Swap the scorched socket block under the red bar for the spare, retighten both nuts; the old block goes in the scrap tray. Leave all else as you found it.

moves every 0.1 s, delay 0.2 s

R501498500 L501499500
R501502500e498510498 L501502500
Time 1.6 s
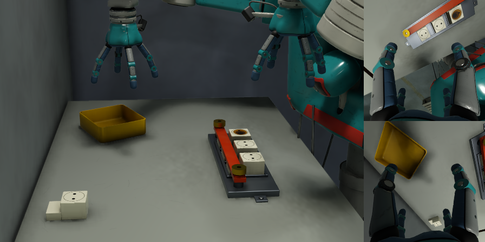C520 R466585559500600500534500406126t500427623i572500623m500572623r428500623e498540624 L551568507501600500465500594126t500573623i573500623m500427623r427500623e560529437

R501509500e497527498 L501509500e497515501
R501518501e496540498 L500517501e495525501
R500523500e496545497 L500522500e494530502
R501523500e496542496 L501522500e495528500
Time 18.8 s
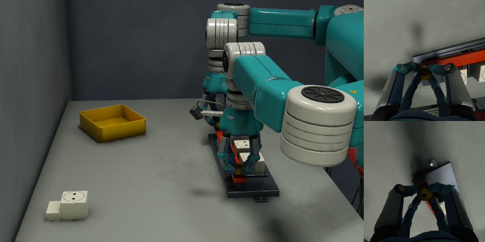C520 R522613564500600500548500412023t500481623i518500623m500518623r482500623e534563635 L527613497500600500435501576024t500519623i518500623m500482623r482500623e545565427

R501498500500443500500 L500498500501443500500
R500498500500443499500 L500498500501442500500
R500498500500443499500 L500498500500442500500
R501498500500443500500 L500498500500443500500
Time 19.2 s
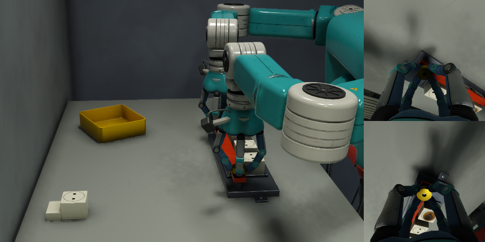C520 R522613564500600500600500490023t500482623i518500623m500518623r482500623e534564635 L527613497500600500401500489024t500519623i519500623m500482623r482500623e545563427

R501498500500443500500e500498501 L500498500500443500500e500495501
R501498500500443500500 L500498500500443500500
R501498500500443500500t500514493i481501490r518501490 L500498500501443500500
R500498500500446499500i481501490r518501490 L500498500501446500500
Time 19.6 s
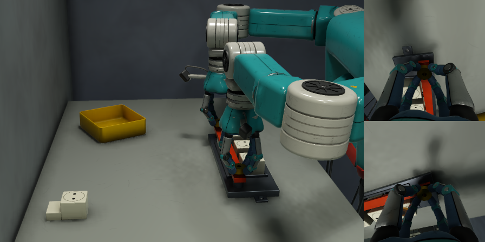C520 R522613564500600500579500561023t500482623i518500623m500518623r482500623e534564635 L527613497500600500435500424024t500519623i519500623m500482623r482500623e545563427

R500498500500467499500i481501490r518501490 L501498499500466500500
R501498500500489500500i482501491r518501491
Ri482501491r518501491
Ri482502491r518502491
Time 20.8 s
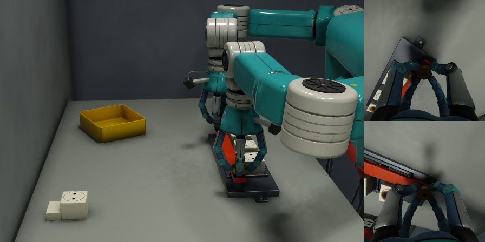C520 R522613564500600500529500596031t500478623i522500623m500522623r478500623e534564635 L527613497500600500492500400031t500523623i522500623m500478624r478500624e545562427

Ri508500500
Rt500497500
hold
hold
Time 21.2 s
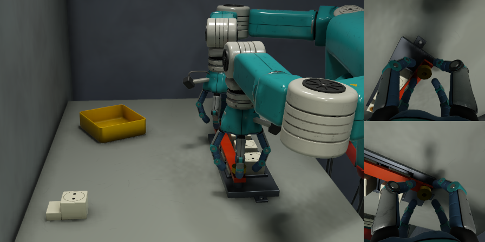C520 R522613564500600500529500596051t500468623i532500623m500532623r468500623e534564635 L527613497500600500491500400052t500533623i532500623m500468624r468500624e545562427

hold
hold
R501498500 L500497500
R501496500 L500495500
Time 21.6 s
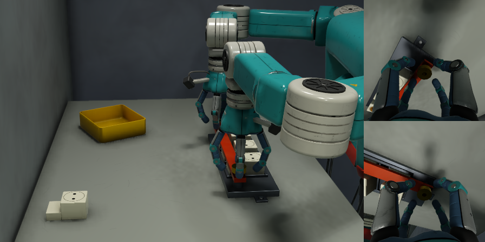C520 R522613564500600500529500596052t500467623i533500623m500533623r467500623e534564635 L527613497500600500491500400052t500533623i533500623m500467624r467500624e545562427

R501493500 L501493500
R501490500 L501491500
R501489499499503500500 L500489499
R505489494498516501500 L493487497500505501500
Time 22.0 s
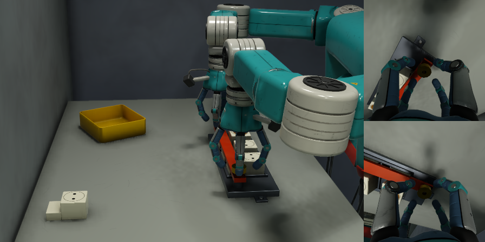C520 R522611564500600500529500596052t500467623i533500623m500533623r467500623e534564635 L527611497500600500491500400052t500533623i533500623m500467624r467500624e545561427

R510491488497531502500e499492494 L483486495499511501500
R513494483497540503500 L471490492498517500500
R514497481497543504500 L461495490498521500500
R515499481497543504500 L456498488497523501500
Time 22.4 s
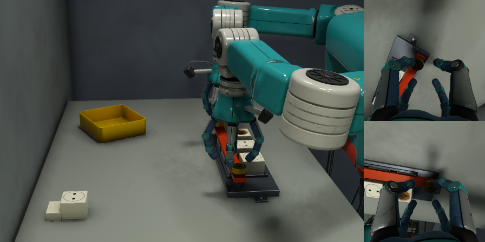C520 R525607560498600497558504581052t500467623i533500623m500533623r467500623e534561634 L522606495500600499480499402052t500533623i533500623m500467624r467500624e545559427

R515499482498543504500 L454498487497524502500
R514501483498539504500 L453498487498525502500
R512503485499532504500 L454499486498525502500
R507502492500519502500 L454499487498525502500
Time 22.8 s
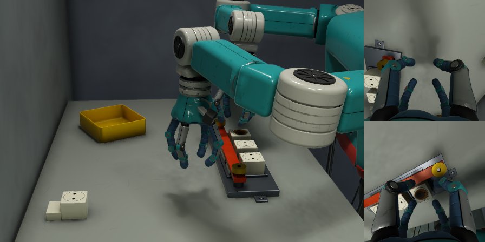C520 R531608551489599497596511524052t500467623i533500623m500533623r467500623e533559624 L499606489498600496444496418052t500533623i533500623m500467624r467500624e541560432

L454498487498525502500
R500499500 L454498487498524503500
L453498487498524503500
L453498487499525503500
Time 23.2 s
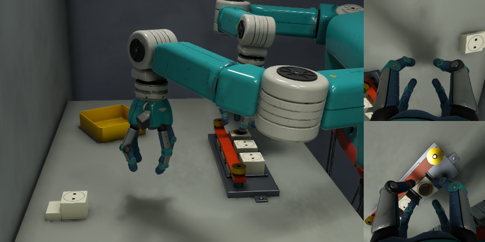C520 R533609549487599499599513508052t500467623i533500623m500533623r467500623e532559621 L481606484495600495420493440052t500533623i533500623m500467624r467500624e538560438

L455498487499525503500
L460500488499522503500
L465502490499519503500
L473507493499515502500
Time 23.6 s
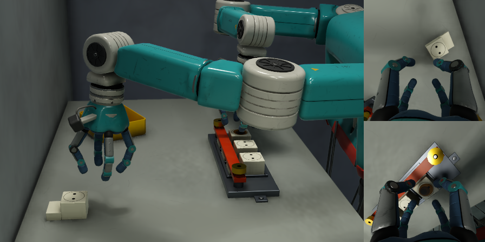C520 R533609549487599499599513508052t500467623i533500623m500533623r467500623e532559621 L460606478490599497404490473052t500533623i533500623m500467624r467500624e532560449

L485513496499509502500
L494513497500505501500
L499506498
hold
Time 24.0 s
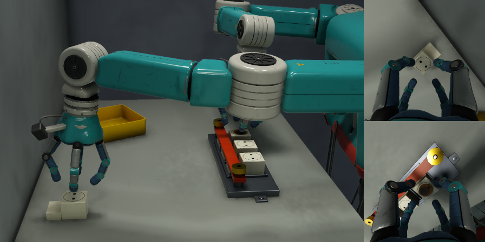C520 R533609549487599499599513508052t500467623i533500623m500533623r467500623e532559621 L450611475488599499401488492052t500533623i533500623m500467624r467500624e528562463

hold
hold
R502502500 L500503499
R503506501 L500507499
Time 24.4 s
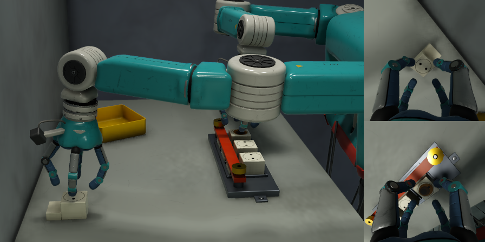C520 R533609549487599499599513508052t500467623i533500623m500533623r467500623e532559621 L450612476487599499401487492052t500533623i533500623m500467624r467500624e528562463

R503508501 L500509499
R502507500 L500508499
R501507500 L501507500
R500506500 L501506500
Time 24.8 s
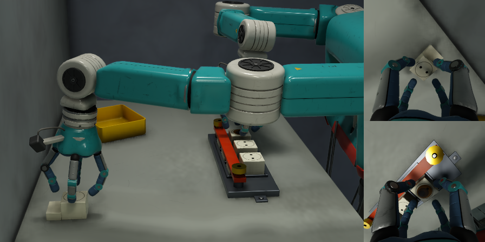C520 R534612549487599499599513508052t500467623i533500623m500533623r467500623e532561621 L449616475487599499401487492052t500533623i533500623m500467624r467500624e528564464

R501505500 L501505499
R501503500 L501503500
L501501500
hold
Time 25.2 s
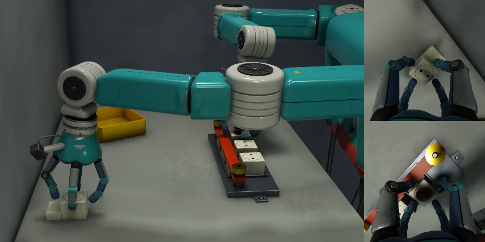C520 R534615549487599499599513508052t500467623i533500623m500533623r467500623e532563621 L450619475487599499401487492052t500533623i533500623m500467624r467500624e528566464

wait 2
Rt500505500i495500500m500495500r505500500 Lt500495500i495500500m500506500r506500500
hold
Rt500505500i495500500m500495500r505500500 Lt500495500i495500500m500506500r506500500
Rt500506500i495500500m500495500r505500500 Li495500500r507500500
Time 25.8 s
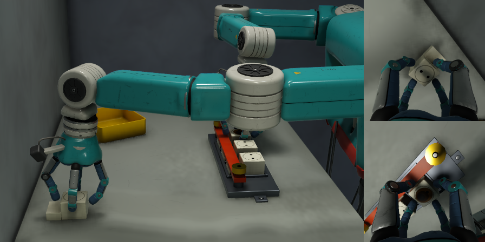C520 R534615549487599499599513508050t500468623i532500623m500532623r468500623e532563621 L450619475487599499401487492050t500532623i532500623m500468624r468500624e528566464

Rt500501500i495500500m500499500r499500500 Lt500500499i497500500m500501499r501500499
Rt500506498i492500498m500492498r508500498 Lt500493498i492500497m500510496r510500496
Rt500512495i485500494m500484494r516500494 Lt500487495i484500493m500518492r518500492
Rt500515493i481500491m500479491r521500491 Lt500483493i478500490m500524489r524500489
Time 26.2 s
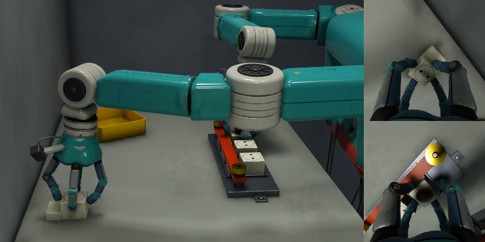C520 R534615549487599499599513508043t500472624i527500624m500529624r471500623e532563621 L450619475487599499401487492043t500529623i528500623m500472623r472500624e528566464

Rt500516493i479500490m500478490r522500490 Lt500484494m500523491r523500490
R500497500500500498500t500515494 Lt500485494
R499496500500500495500i480500491r521500491
R499495500500500494500m500479491
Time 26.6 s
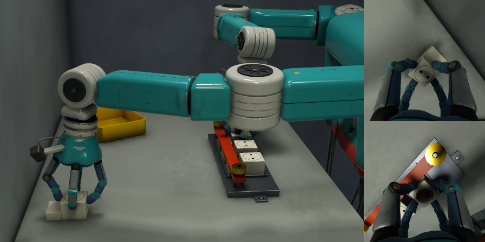C520 R533615549489599499599511508041t500473623i526500623m500527623r473500623e532563621 L450619475487599499401487492041t500527623i527500623m500473623r473500623e528566464

R499496500500500495500
R500496500500500496500
hold
R502498500500500499500
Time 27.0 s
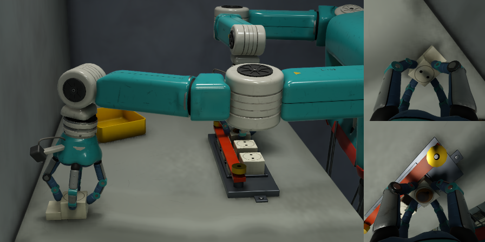C520 R533614549497600499600503508041t500473623i526500623m500527623r473500623e532563621 L449619475487599499401487492041t500527623i527500623m500473623r473500623e528566464

R503498500
R504498500
R504498500500500500500
hold
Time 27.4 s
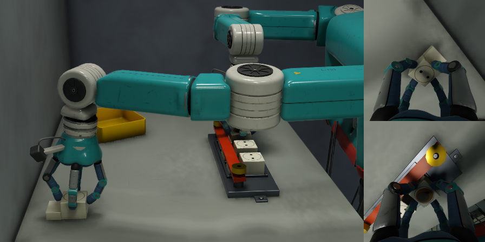C520 R533614549498600500600502508041t500473623i526500623m500527623r473500623e532563621 L449619475487599499401487492041t500527623i527500623m500473623r473500623e528566464

hold
hold
R503498500500500499500
R506497500500500498500 L501497500
R508497500500500498500 L501495500
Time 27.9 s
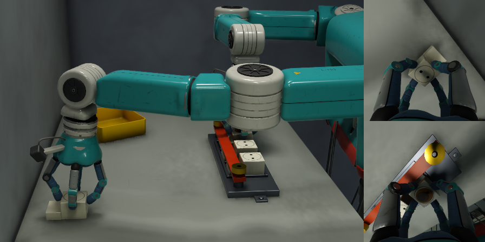C520 R534614549498600500600502508041t500473623i526500623m500527623r473500623e532563621 L449619475487599499401487492041t500527623i527500623m500473623r473500623e528566464

R508497501500500497500 L502492501
R509496501500500497500 L505484504
R509496500500500497500 L509475507500500499500
R509494500500500498500 L514465510501500497500
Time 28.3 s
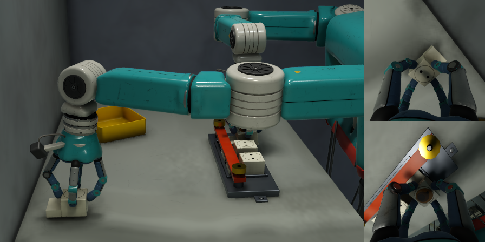C520 R537613549503600500600497508041t500473623i526500623m500527623r473500623e532564621 L450617475487599499401487492041t500527623i527500623m500473623r473500623e528565463

R508491501501500498500 L519460514501499497500
R506488501 L526466521501499497500
R505486500 L534478526502500496500
R503485500 L538489530502500496500
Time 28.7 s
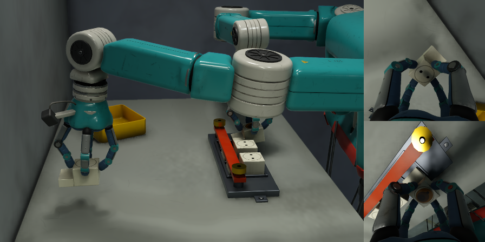C520 R540610550506600501600494508041t500473623i526500623m500527623r473500623e532563621 L458601482491600500401492491041t500527623i527500623m500473623r473500623e530557457

R501484500 L540496532501500496500
R494482503499501501500 L541499534501500496500
R486483506499502502500 L541499533502500496500
R474487511500503502500 L541499534502500496500
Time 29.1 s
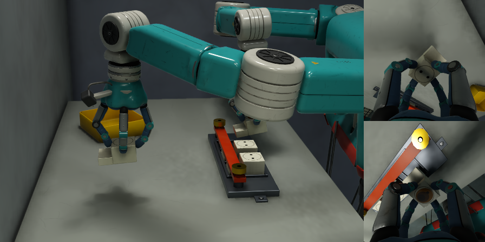C520 R541604550506600501600494508041t500473623i526500623m500527623r473500623e532560621 L473599494496600502400497491041t500527623i527500623m500473623r473500623e532557451

R463492515500504503500 L541499534502500496500
R457496518499505503500e502498515 L541499534502500496500
R456498519499504503500m499479491e502498513 L541499533501500496500
R456498518500504504500m499479491e502499511 L541499533501500496500
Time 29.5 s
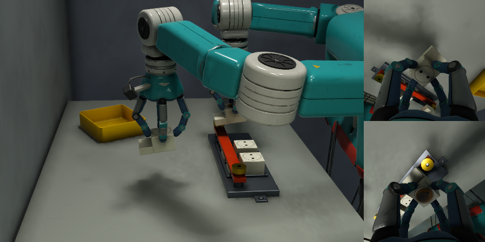C520 R525600556502600499600498501041t500473623i526500623m500527623r473500623e533557627 L493599511503600504400503491041t500527623i527500623m500473623r473500623e532559450

R456498518500505504500m499479491e501499506 L540498533502500496500
R456498518500505504500m499479491e501497504 L541498533502500496500
R456498518500505504500m499479491 L540498533502500496500
R456498518500504504500m499479491 L541499533502500496500
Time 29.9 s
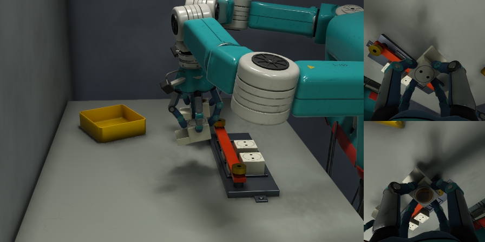C520 R504600564497600499600503494041t500473623i526500623m500527623r473500623e534556630 L511599526508599506401509491041t500527623i527500623m500473623r473500623e530559455

R456498518500504504500m498479491 L541499533501500496500
R456497518500505505500m498479491 L541498533501500496500
R457498518500505505500m498479491 L539500531502500497500
R456498518500504504500m498479491 L533504526502500497500
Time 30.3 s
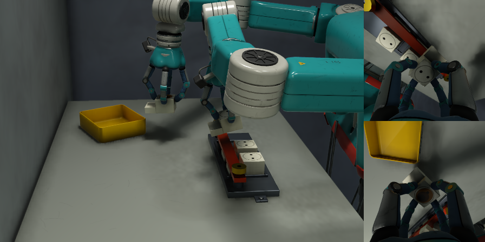C520 R484600572491600500599509487041t500473623i526500623m500527623r473500623e533556628 L529599540514599508401515491041t500527623i527500623m500473623r473500623e528560465

R457498517501504504500m498479491 L524508519
R461499515501505504500m498479491 L512511510500500499500
R465501514500504504500m498479491 L502512502
R475507510500503503500m498479491 L498511499
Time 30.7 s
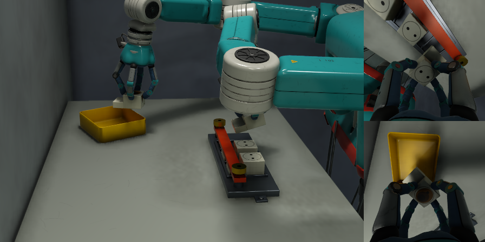C520 R465601580486599501597514481041t500473623i526500623m500527623r473500623e532556618 L540603549517598509402518491041t500527623i527500623m500473623r473500623e527562473

R487513505m498479491 L497510499
R495511502m498479491 L498506500
Rm498479491 L500501500
Rm498479491
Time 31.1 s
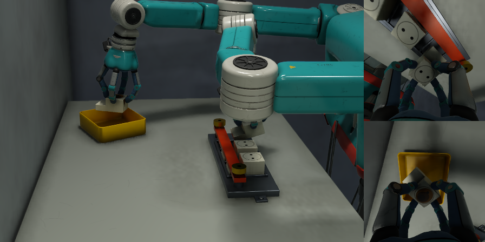C520 R457606583484599502596516478041t500473623i526500623m500527623r473500623e532558609 L538608549517598509402518491041t500527623i527500623m500473623r473500623e527565472

Rm498479491
R501499500m498479491
R501504499500503501500m498479491 L500500500
R501511499500506502500m498479491 L498503500501500499500
R500517499499506501500m498479491 L498504501
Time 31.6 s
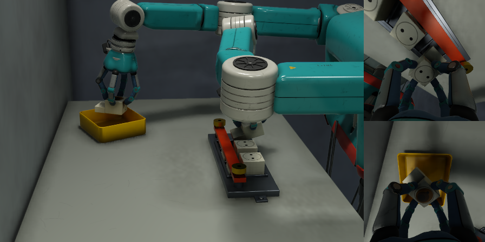C520 R457606582484599502596516478041t500473623i526500623m500527623r473500623e532558609 L538608549517598509402518491041t500527623i527500623m500473623r473500623e527565472

R500520498499506501500m498479491 L499503500
R501517497500504501500m498479491 L501502500
R501512498m498479491 L501501499
R500506499m498479491 L501500498
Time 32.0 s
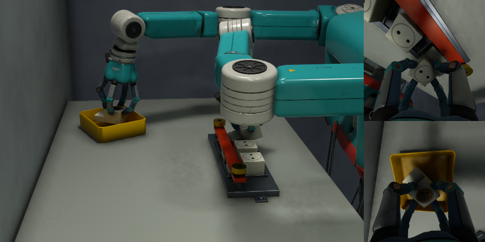C520 R457615582482598503593518469041t500473623i526500623m500527623r473500623e532564611 L537610549518598510402519491041t500527623i527500623m500473623r473500623e527567472

Rm498479491r521501491 L501500497
Rm498479491r521501491 L501500497499500500500
Rm498479491r521501491 L501499499497500500500
Rm498479491r521501491 L501500501495501499500
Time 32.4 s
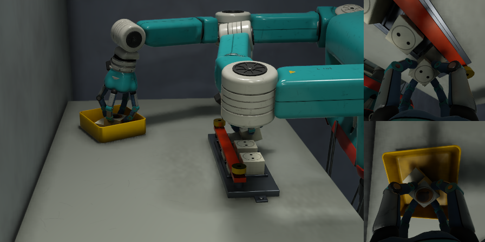C520 R456617581482598503593518469041t500473623i526500623m500527623r473500623e532565610 L537611548518598510402519491041t500527623i527500623m500473623r473500623e527567471

Rm498479491r521501491 L501501502495501499500
Ri480501491m498479491r521501491 L500501501496501500500
Ri480501491m498479491r521501491 L499501501497501500500
Ri480501491m497479491r521501491 L498500502
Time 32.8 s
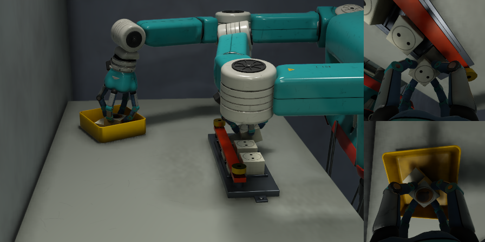C520 R456617581482598503593518469041t500473623i526500623m500527623r473500623e532565610 L537611549519598504402519492041t500527623i527500623m500473623r473500623e527566475

Ri480501491m497479491r521501491 L498500501
Ri480501491m497479491r521501491 L498500500500500501500
Ri480501491m497479491r521501491 L498500500500500502500
Ri480501491m497479491r521501491 L498499500
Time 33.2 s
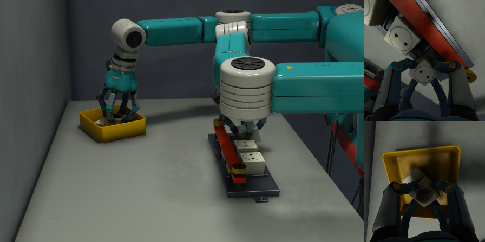C520 R456617581482598503593518469041t500473623i526500623m500527623r473500623e532565610 L536612549519598502402519492041t500527623i527500623m500473623r473500623e527566476

Ri480501491m497479491r521501491
Ri479501491m497479491r521501491
Ri479501491m497479491r521501491
R501499500t500513495i481501492m498481492r519501492
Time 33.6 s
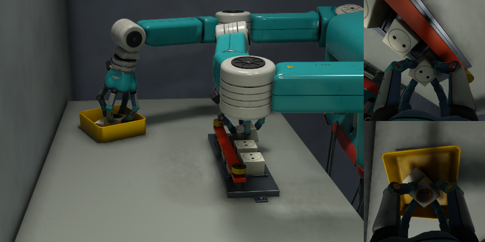C520 R456617581482598503593518469041t500473623i526500623m500527623r473500623e532565610 L535612549518598502402518492041t500527623i527500623m500473623r473500623e527566476

Rt500506498i491500497m499491497r509500497 L501500500500500503500
Rt500499500i501500500m500501500r499500500 L500502500500500508500
R501498500t500498500i502500500m500502500r498500500 L499502499499500510500
R501497500t500497500i503500500m500503500r498500500 L497502499499500510500
